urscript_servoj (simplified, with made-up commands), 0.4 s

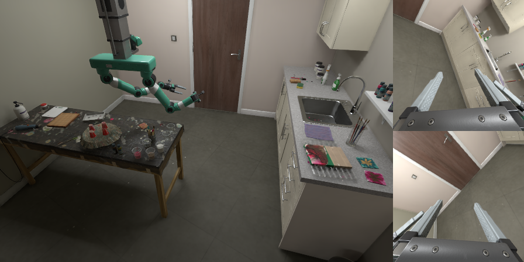R joints 78 24 98 -114 97 0, 297 -546 255, 91 8 -40, -30 -55 -78, 80. L joints -53 44 61 13 -40 -135, 391 -371 255, 43 -80 -41, -29 -55 78, 80. Torso joints 363. Base. Camera -1585 -963 1225, 79 18 -58, 22 -98 -1
right: servoj([1.3671, 0.4213, 1.7064, -1.9817, 1.6920, 0.0061])
right: rq_move(1)
left: servoj([-0.9184, 0.7723, 1.0602, 0.2252, -0.6983, -2.3591])
left: rq_move(0)
set_torso([0.363])
set_base([0.000, 0.000, 0.0000])

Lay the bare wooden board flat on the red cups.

right: servoj([1.3669, 0.4176, 1.7110, -1.9820, 1.6914, 0.0073])
left: servoj([-0.9172, 0.7692, 1.0657, 0.2264, -0.7018, -2.3602])
set_base([0.031, 0.085, 0.1776])
